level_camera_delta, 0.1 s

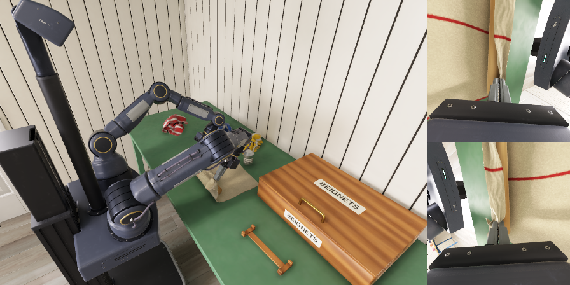R 11 727 817, -51 80 -31, 68 60 43, 2. L -96 726 988, -50 80 -32, -68 -60 -43, 2. Base. Camera 794, 0 55 84, 100 1 0

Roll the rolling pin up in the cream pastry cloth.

R509503505498500503498 L508504506499501503498 B500500500
